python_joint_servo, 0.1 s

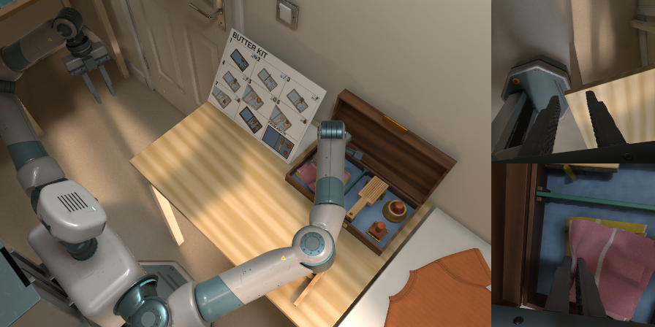R joints 104 28 -97 66 -88 83 -52, 806 -232 44, 26 0 -97, -97 -1 -26, 8. L joints 152 74 -115 108 -49 110 -57, 397 425 211, -4 -26 -97, 99 -17 0, 40. Torso joints 453. Base. Camera 98 -557 1259, 36 38 -85, 71 -71 -2
right.servo_j([1.820, 0.492, -1.690, 1.157, -1.532, 1.448, -0.913])
right.gripper.move(0.008)
left.servo_j([2.650, 1.283, -2.007, 1.877, -0.848, 1.918, -0.995])
left.gripper.move(0.040)
torso.move(0.453)
base.move(0.000, 0.000, 0.000)

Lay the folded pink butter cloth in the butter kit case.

right.gripper.move(0.005)
